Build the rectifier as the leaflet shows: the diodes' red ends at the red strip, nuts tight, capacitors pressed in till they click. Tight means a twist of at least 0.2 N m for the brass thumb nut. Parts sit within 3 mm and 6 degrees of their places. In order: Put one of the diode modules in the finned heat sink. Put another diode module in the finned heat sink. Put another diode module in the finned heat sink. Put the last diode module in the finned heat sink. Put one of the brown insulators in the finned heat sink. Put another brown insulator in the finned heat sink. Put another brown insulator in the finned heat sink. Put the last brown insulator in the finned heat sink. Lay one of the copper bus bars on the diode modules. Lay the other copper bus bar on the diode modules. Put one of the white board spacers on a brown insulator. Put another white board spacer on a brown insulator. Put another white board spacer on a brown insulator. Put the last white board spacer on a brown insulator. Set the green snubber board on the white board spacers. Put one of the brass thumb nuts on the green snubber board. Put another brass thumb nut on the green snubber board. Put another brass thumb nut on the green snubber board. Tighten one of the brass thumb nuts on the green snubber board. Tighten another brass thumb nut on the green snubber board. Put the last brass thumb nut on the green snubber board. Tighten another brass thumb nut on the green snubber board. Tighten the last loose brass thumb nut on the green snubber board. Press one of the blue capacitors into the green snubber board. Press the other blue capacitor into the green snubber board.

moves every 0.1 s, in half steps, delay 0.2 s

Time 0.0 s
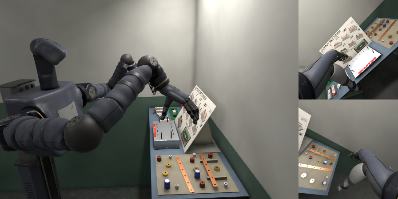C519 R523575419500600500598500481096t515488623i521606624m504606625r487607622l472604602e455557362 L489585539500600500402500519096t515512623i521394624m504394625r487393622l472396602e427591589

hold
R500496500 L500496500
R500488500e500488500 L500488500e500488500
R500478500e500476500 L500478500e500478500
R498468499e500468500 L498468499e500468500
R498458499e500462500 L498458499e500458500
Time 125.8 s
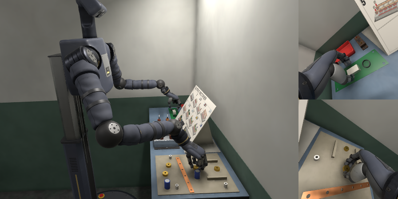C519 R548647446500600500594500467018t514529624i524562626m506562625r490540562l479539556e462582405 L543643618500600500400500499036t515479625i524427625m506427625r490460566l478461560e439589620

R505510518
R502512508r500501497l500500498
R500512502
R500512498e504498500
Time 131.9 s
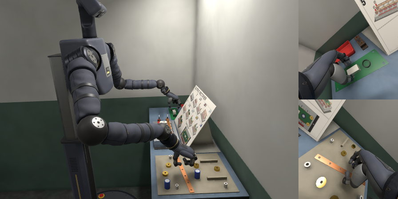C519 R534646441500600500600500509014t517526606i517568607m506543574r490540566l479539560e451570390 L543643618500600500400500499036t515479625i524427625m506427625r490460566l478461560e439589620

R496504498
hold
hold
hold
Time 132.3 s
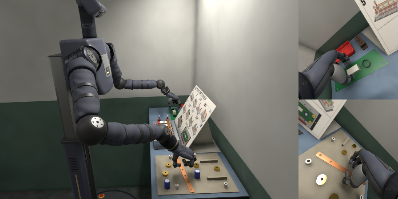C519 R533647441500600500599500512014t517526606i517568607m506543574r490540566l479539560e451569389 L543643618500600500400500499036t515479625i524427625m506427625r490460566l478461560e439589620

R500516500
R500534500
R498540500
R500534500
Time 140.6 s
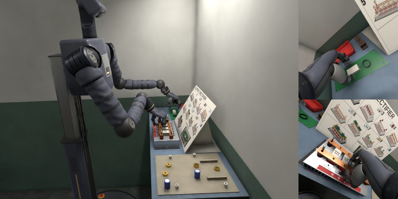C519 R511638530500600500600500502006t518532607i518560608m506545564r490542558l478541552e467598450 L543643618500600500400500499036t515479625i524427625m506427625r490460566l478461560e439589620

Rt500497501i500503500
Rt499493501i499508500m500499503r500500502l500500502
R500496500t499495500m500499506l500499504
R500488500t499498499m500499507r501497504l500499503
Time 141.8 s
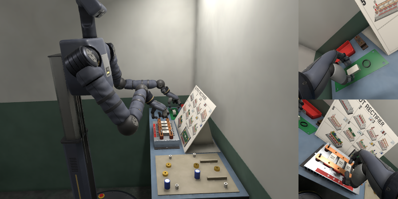C519 R511626530500600500600500502015t517526606i517568608m506543574r490540566l479539560e471596451 L543643618500600500400500499036t515479625i524427625m506427625r490460566l478461560e439589620

Rl501499500
hold
Rt500498504i500504505m500500504
Rt501488514i500515515m499505523
Rt500475517i501529516m498528544
Rt500469511i504531508m498552543
Rt498475503i506517502m498551525
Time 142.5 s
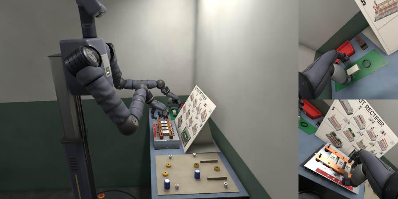C519 R511626530500600500600500502029t518518617i517580620m506545590r490540566l479539560e471596451 L543643618500600500400500499036t515479625i524427625m506427625r490460566l478461560e439589620

Rt498487499i505507499m503536506
Rt498494499i503502500m503517501
Rm502507500
hold
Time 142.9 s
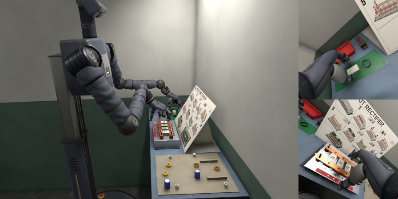C519 R511626530500600500600500502096t516489623i523605625m506604625r490540566l479539560e471596451 L543643618500600500400500499036t515479625i524427625m506427625r490460566l478461560e439589620

R500496496t500511501i500490501m500493499
R502492490t500512502i500486501m500489500
R503488484t500515501i500487500m500488500
R503488480t500512500i500489500m500487500
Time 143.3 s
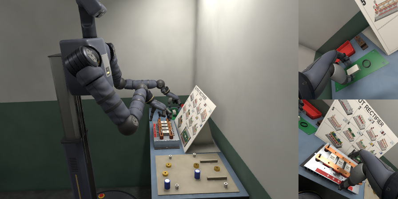C519 R511625529500600500600500502091t515494624i523599626m506602625r490540566l479539560e471596451 L543643618500600500400500499036t515479625i524427625m506427625r490460566l478461560e439589620

R503488472t500511500i500488500m500488500
R506492460t500512500i500488500m500488500
R506496448t500512500i500489500m500488500
R507498442t500510500i500488500m500488500
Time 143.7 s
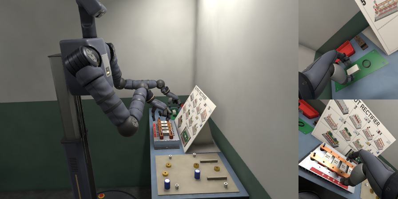C519 R512623523500600500600500502056t515511625i523580625m506584625r490540566l479539560e471595445 L543643618500600500400500499036t515479625i524427625m506427625r490460566l478461560e439589620

R509500438t500509500i500489500m500488500e495490442
R509502434t500509500i500494500m500495500e493486438
R509502432t500503500i500497500m500495500e485484435
R509504430t500504500m500497500e481482435
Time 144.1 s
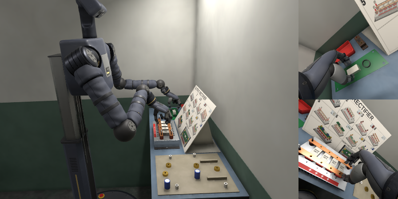C519 R514623509500600500600500502030t515523625i523568626m506570625r490540566l479539560e469593432 L543643618500600500400500499036t515479625i524427625m506427625r490460566l478461560e439589620

R509506430t500503499i500497499m500497499r500500499e481480435
R509506430t500502500i500499500m500498500
R509508430t500501500m500499500
R511512432
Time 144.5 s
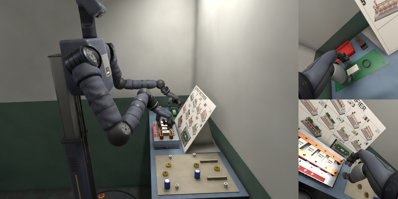C519 R516623496500600500600500502024t515527624i523565625m506567625r490540566l479539559e466590421 L543643618500600500400500499036t515479625i524427625m506427625r490460566l478461560e439589620

R509518434
R509524436
R507528442
R508532452e479478467
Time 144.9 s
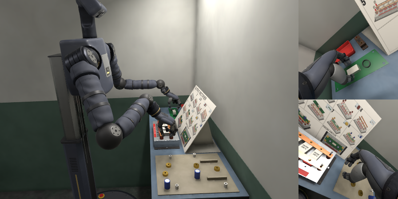C519 R518627481500600500600500502024t515527625i523566626m506566625r490540566l479539559e460585408 L543643618500600500400500499036t515479625i524427625m506427625r490460566l478461560e439589620

R506540462e485484477
R503544472
R503540478
R501530486
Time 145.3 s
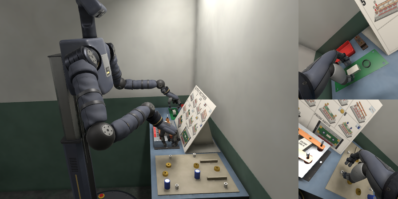C519 R519635471500600500600500502024t515527625i523566626m506566625r490540566l479539559e455581400 L543643618500600500400500499036t515479625i524427625m506427625r490460566l478461560e439589620

R500524494
R500518498
R500512500
R500508500
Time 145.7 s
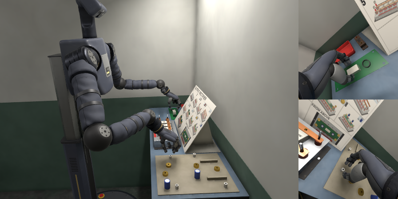C519 R520641468500600500600500502024t515527625i523566626m506566625r490540566l479539559e452581399 L543643618500600500400500499036t515479625i524427625m506427625r490460566l478461560e439589620

R500506500
hold
hold
R498514500500502500500t500503500i500497500m500498500
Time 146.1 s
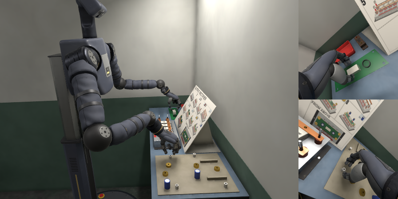C519 R520643468500600500600500502024t515527625i523566626m506566625r490540566l479539559e452582400 L543643618500600500400500499036t515479625i524427625m506427625r490460566l478461560e439589620

R498526500t500505500i500494500m500495500
R498528500t500505500
R500524500t500505500i500494500m500495500
R500514500t500505500i500494500m500495500
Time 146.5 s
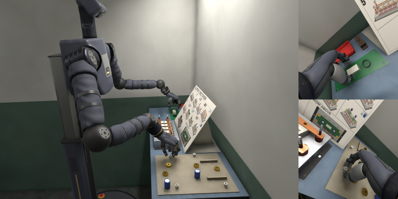C519 R520648468500600500600500501015t515531625i523561626m506562625r490540566l479539559e451583401 L543643618500600500400500499036t515479625i524427625m506427625r490460566l478461560e439589620

Rt500505500i500494500m500495500
Rt500505500i500494500m500495500
Rt500502499i500498499m500499499
R500496500t500507497i499497498m500498498l500501499
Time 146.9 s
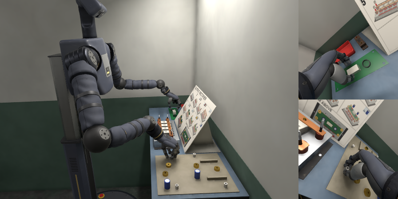C519 R520649468500600500600500501007t515535625i524556626m506558626r490540566l479539559e451584402 L543643618500600500400500499036t515479625i524427625m506427625r490460566l478461560e439589620

R500492498t501511496i499496498m500496498r500500497l500500498
R500482498t501513496i499494498m500495498l501500497
R500468500t501511497r500500497l501500497
R500442506500498500500r500500497e515482489
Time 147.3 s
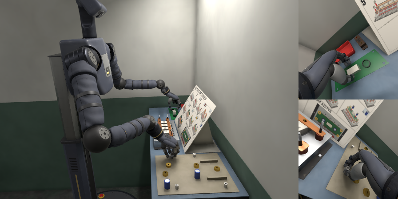C519 R520648468500600500600500501005t515536624i524555626m506558625r490540564l479539558e451584401 L543643618500600500400500499036t515479625i524427625m506427625r490460566l478461560e439589620

R501418514500494500500r500500497l500500498e525476487
R502406534500482500500m499494497r500500497l500500498e534478496
R503408558500468500500e546484508
R506436588500454500500r500501497l500501498e557496529
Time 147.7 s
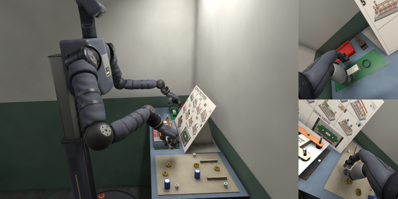C519 R520631472500600500600500508004t515537624i524555626m506557625r490540560l479539554e455579399 L543643618500600500400500499036t515479625i524427625m506427625r490460566l478461560e439589620

R507472610500444500500e562504545
R507490618500440500500e566506555
R507494620502438498500i498495498r500501499l500501499e565502559
R507496620502438498500
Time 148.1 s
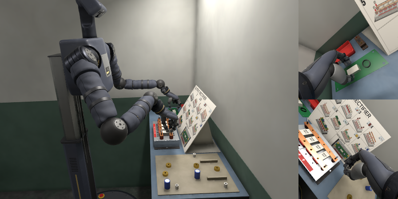C519 R521622491501600500591500541003t515537624i524554625m505557625r490540558l479540553e465579404 L543643618500600500400500499036t515479625i524427625m506427625r490460566l478461560e439589620

R507496618502438498500
R507496618504438500500r499501499l500501499
R507496620504438500500
R509496621504438500500
